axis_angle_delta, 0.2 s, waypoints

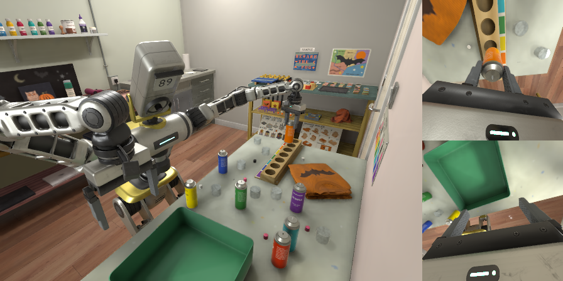R 358 -298 312, 0 0 -100, 0 -100 0, 110. L 364 618 179, 0 -1 -100, -96 28 0, 44. Base. Camera 718 -447 632, -58 68 -45, 77 64 -4

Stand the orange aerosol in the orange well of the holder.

right position: 0.0 0.0 0.0
left position: 0.2 3.9 -1.4; rotation: 0.16 0.00 0.99 4.6; gripper: 2.8
